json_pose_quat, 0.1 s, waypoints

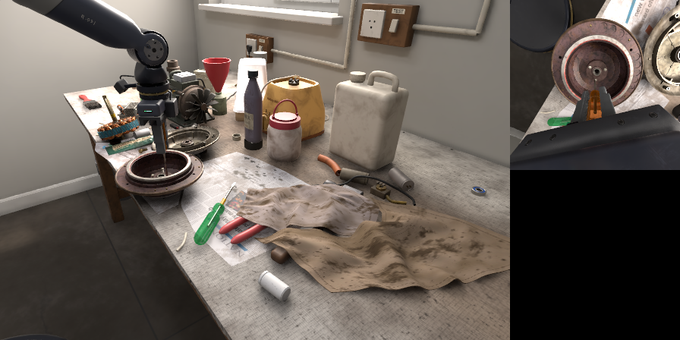R 584 10 123, 0 0 -100, 59 81 0, 19. Base. Camera 356 -702 461, 50 71 -49, 82 -57 0
{"arm": {"position": [0.584, 0.010, 0.123], "rotation": [0.001, -0.312, -0.950, 0.001], "gripper": 0.019}, "base": [0.000, 0.000, 0.000]}

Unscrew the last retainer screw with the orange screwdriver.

{"arm": {"position": [0.584, 0.010, 0.119], "rotation": [-0.003, 0.062, -0.998, 0.001], "gripper": 0.000}}
